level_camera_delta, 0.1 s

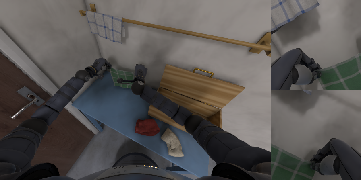R 13 481 533, -4 76 65, 20 -63 75, 0, tips 14 40 125, 20 52 126, 3 51 126, -12 47 121, -28 49 109. L -187 482 587, 36 76 54, -20 63 -75, 0, tips 16 -45 124, 22 -55 127, 4 -47 126, -13 -47 122, -28 -49 109. Base. Head 0 52. Camera 719, 0 79 61, 100 0 0

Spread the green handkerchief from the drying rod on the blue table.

R496511482499500500500t503519494i499487496m501495497r500500500l500500500 L495511481499500500500t500486494i498512496m500504498r500500500l500500500 B500500500
